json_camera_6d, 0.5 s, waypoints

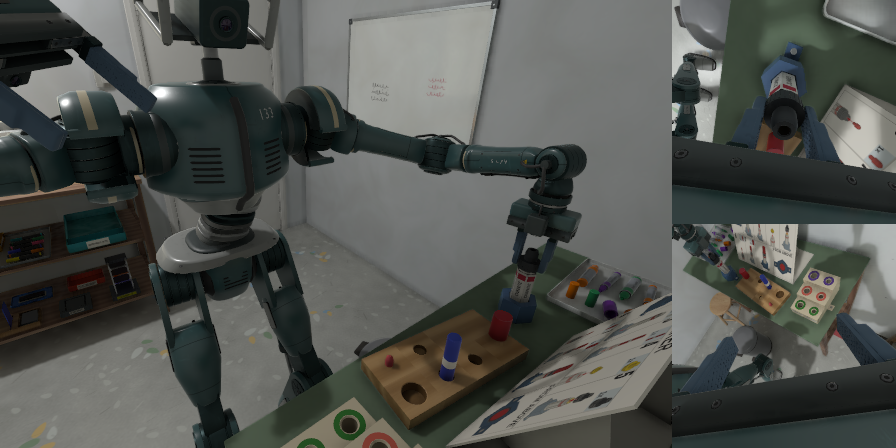R -223 -106 323, 72 64 26, -17 53 -83, 110. L 399 78 699, -2 90 43, 69 32 -65, 39. Base. Camera 496, 2 -90 -43
{"right": {"position": [-0.223, -0.106, 0.323], "rotation": [0.669, -0.555, -0.495, -0.170, 0.533, -0.829], "gripper": 0.110}, "left": {"position": [0.399, 0.078, 0.699], "rotation": [0.723, -0.281, 0.631, 0.690, 0.322, -0.648], "gripper": 0.039}, "base": [0.000, 0.000, 0.000]}

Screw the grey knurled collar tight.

{"right": {"position": [-0.223, -0.106, 0.323], "rotation": [0.669, -0.555, -0.495, -0.170, 0.533, -0.829], "gripper": 0.110}, "left": {"position": [0.399, 0.078, 0.699], "rotation": [0.911, 0.192, -0.365, -0.412, 0.381, -0.828], "gripper": 0.035}, "base": [0.000, 0.000, 0.000]}
